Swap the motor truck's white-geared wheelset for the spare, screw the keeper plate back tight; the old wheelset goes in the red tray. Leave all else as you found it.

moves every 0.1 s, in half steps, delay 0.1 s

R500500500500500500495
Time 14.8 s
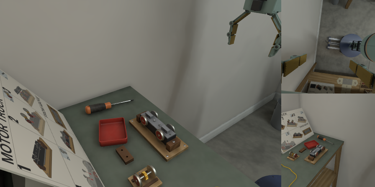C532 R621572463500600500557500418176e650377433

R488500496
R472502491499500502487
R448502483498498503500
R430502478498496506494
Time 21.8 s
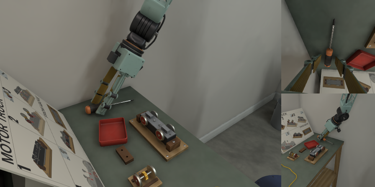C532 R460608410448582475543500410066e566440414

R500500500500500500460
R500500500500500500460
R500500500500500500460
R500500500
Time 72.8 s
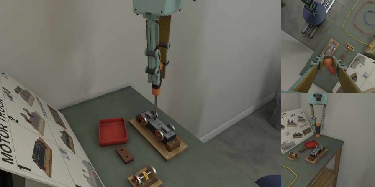C532 R512558377501600499444500417032e599395377

R500500500500584500500
R502500501502582501500
R500500500500582500500
R500500500500582500500
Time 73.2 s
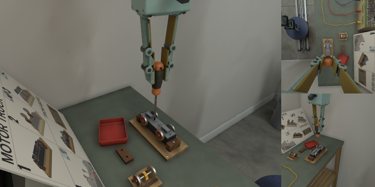C532 R512558377501600499406500465032e599395377

R499500502500580500500
R500500500500580500500
R500502500502574501500
R500506500502544501500
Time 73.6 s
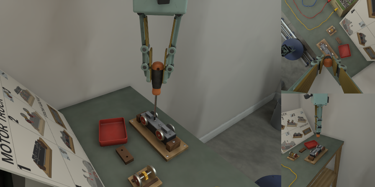C532 R512558377500600499405500532032e599394377

R498510499500506500500
R498508499500464500500
R500506500498434499500
R500506500499420502500
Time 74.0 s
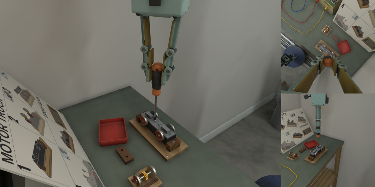C532 R512559377500600500406500534032e599395376

R500506500497418501500
R498506499500416500500
R498506499500416500500
R501506498499416502500
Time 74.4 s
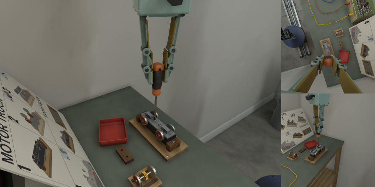C532 R512559377501600500403501475032e599395376

R500506500497414501500
R500506500498412499500
R498506499500414500500
R501506498499414502500
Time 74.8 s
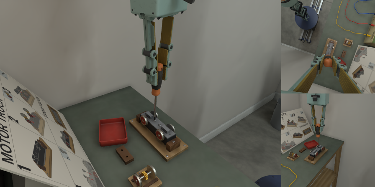C532 R512559377502600500437501423032e598396376

R501506498497414501500
R498506499498414499500
R501506498498414499500
R501506498497414501500
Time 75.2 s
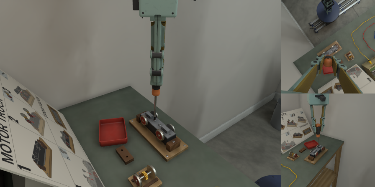C532 R512559377502600501494501400032e598396376

R501506498497414501500
R501506498498414499500
R499506497498414499500
R501506498498414499500
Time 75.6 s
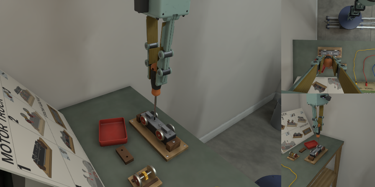C532 R512559377501600502560501420032e598395375

R501506498498416499500
R501506498498416499500
R501506498498416499500
R501506498498418499500
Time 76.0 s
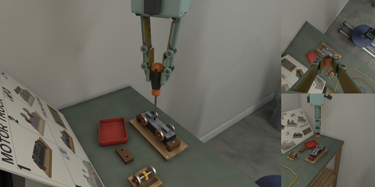C532 R512559377500600503593501463032e599395375

R501506498499418497500
R499508497499416497500
R501508498499416497500
R503508499498418499500
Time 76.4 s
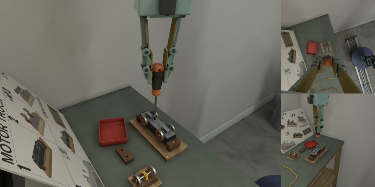C532 R512558377499600502597500522032e599394375

R500506500499418497500
R500506500499418497500
R501506498501416498500
R503506499500416500500
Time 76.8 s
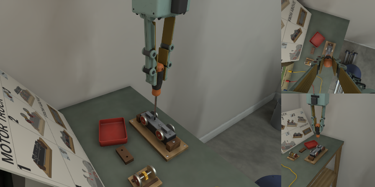C532 R511558377499600501567500574032e599394376

R500508500500428500500
R500508500499458497500
hold
hold
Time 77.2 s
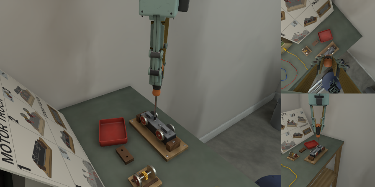C532 R511558377499600501525500597032e599394376

R500508500500498500500
R500504500
R500498500
R503494499502510501500
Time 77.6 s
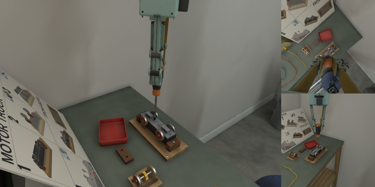C532 R511558377499600501524499597032e600394376

R500494500502540501500
R500496500500568500500
R500500500500580500500
R500500500500580500500
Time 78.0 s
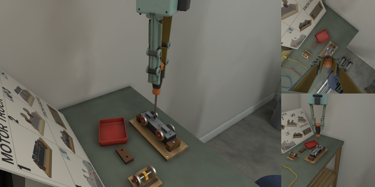C532 R512558377499600502550499587032e600394376

R498500499500580500500
R498500499500580500500
R500500500500580500500
R500498500500580500500
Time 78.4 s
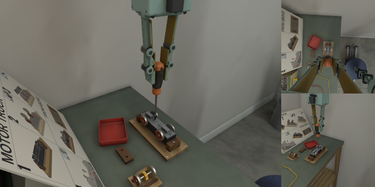C532 R512558377500600502590499543032e599394375

R500498500500582500500
R501500498500582500500
R501502498502582501500
R500500500502582501500
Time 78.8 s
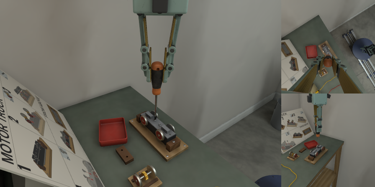C532 R512558377501600502599499483032e599395375

R500500500500582500500
R500500500499584502500
R500500500499584502500
R502500501500584500500
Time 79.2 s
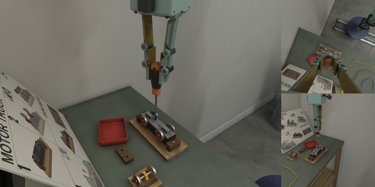C532 R512558377502600502570500429032e599395376

R501500503500584500500
R500500500500584500500
R500500500500584500500
R500500500500584500500
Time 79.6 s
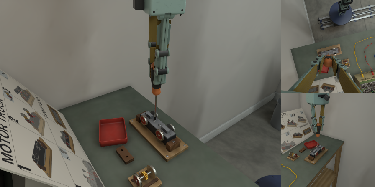C532 R512558377502600500515500401032e599395376

R500500500500584500500
R500500500500584500500
R500500500502582501500
R500500500501582503500
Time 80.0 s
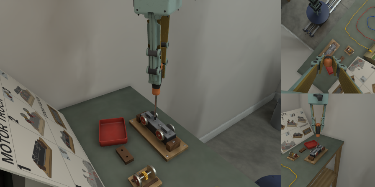C532 R512558377502600499453500412032e599395377

R500500500501582503500
R500500500500582500500
R497500501500580500500
R499500502500580500500
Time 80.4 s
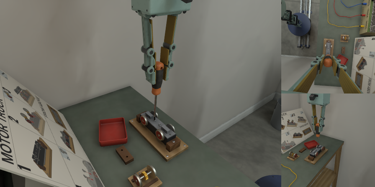C532 R512558377501600499411500455032e599395377

R500500500499580502500
R500500500501582503500
R500500500501582503500
R498502499500568500500
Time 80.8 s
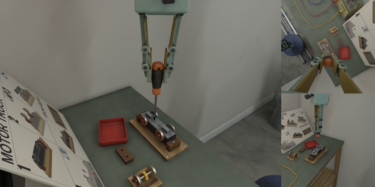C532 R512558377500600499401500514032e600394377

R500508500500536500500
R500512500500522500500
R498508499499544502500
R500506500499570502500
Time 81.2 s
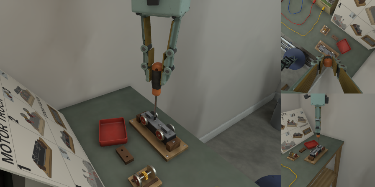C532 R512558377500600500412500547032e599394377

R498506499499580502500
R500506500501580503500
R500506500499578502500
R500506500499552502500
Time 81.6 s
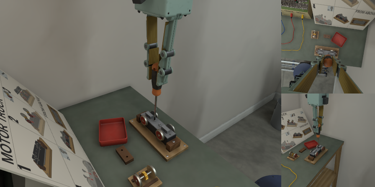C532 R512559377499600500450499586032e600394376

R500506500500516500500
R500506500500472500500
R500506500500436500500
R502506501499420502500
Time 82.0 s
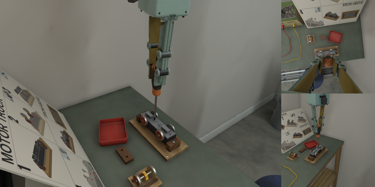C532 R512559377499600500463499593032e599394376

R500506500500418500500
R500506500500418500500
R500506500500418500500
R500506500499416502500
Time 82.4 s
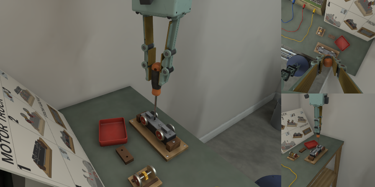C532 R512558377499600499417500556032e599394377

R498506499500416500500
R498506499500416500500
R500506500499418502500
R503506499499418502500
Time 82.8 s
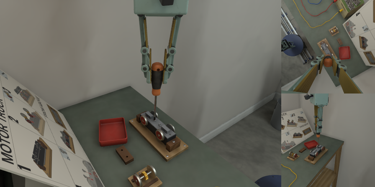C532 R511558377501600499400501499032e599395377

R501506498499416502500
R498506499500416500500
R498506499499416502500
R500506500499416502500
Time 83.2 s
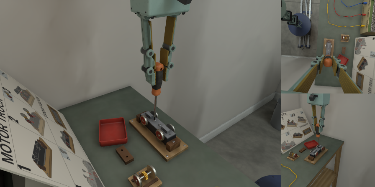C532 R512558377502600500419501442032e598395376

R500506500499414502500
R498506499499414502500
R500506500497414501500
R501506498499414502500
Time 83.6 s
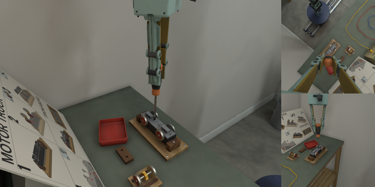C532 R512558377502600500468501405032e598396376

R499506497499414502500
R499506497497414501500
R498506499497414501500
R501506498497414501500
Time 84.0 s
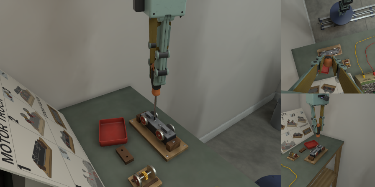C532 R512558377502600502529501404032e598395376

R501506498497414501500
R499506497498412499500
R499506497498412499500
R502506497498414499500
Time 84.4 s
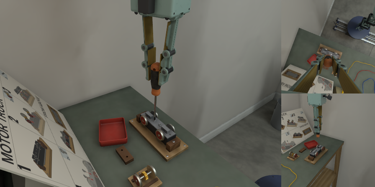C532 R511558377501600502580500441032e598395375

R503506499498416499500
R501506498498416499500
R501506498498418499500
R501508498499418497500
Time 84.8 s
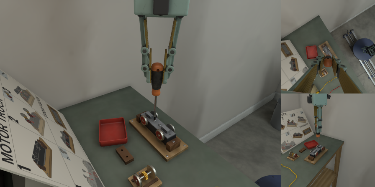C532 R512558377500600503600500498032e599395375

R501508498499416497500
R501508498499416497500
R503506499498416499500
R500506500499418497500
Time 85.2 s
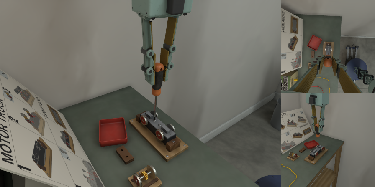C532 R512558377499600502583500556032e600394375

R500508500501418498500
R501508498501416498500
R503508499500438500500
R500508500500470500500
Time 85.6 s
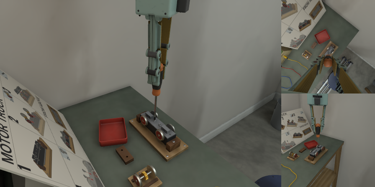C532 R512558377498600501537499593032e600394376

hold
hold
R502506501
R502500501
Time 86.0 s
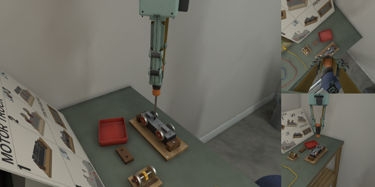C532 R511558377499600501525499597032e600394376

R501494498500504500500
R501492498502532501500
R500496500502564501500
R500500500500580500500
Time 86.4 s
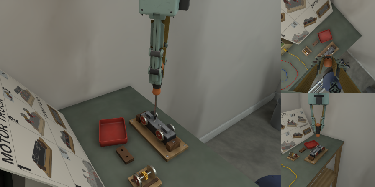C532 R512557377498600502534499594032e601393376

R500502500500580500500
R501500498500580500500
R500498500500580500500
R500498500500580500500
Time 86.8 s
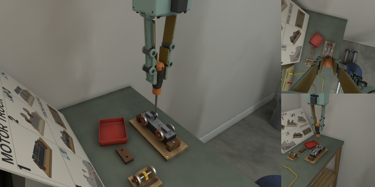C532 R512558377499600503581499559032e600394375

R500500500500580500500
R500500500500582500500
R500500500500582500500
R500500500500580500500
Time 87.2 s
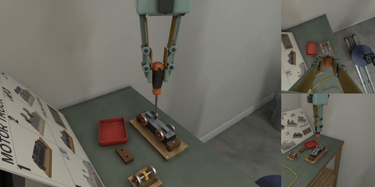C532 R512557377501600503600499494032e599395375

R500500500502582501500
R500500500502584501500
R500500500500584500500
R500500500499584502500
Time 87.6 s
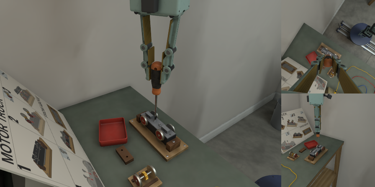C532 R512558377502600502578500437032e599395375

R500500500499584502500
R501500498500584500500
R500500500500582500500
R500500500500582500500
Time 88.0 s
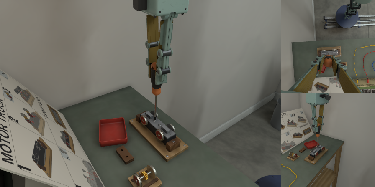C532 R512558377502600501533500406032e599395376

R500500500500584500500
R500500500500584500500
R500500500499584502500
R500500500499584502500
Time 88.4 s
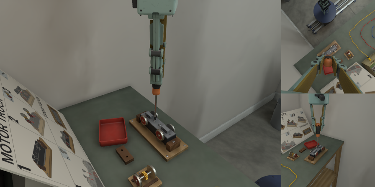C532 R512558377502600499464500407032e599395377

R500500500500584500500
R499500502500582500500
R500500500500580500500
R500500500502582501500
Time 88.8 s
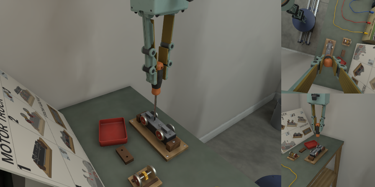C532 R512558377501600498421500439032e599395377

R500500500502582501500
R500500500500580500500
R499500502499580502500
R497500501500580500500
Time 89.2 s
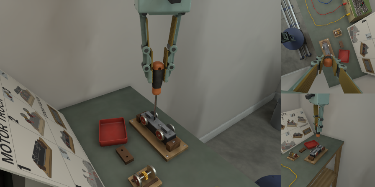C532 R512558377500600498400500496032e600394377

R498502499502574501500
R500508500502544501500
R500510500501522503500
R500508500499536502500
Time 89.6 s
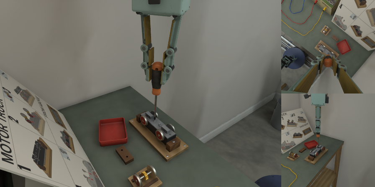C532 R512558377499600499410499543032e600394377

R498508499499562502500
R500508500499576502500
R500506500499578502500
R500506500499578502500
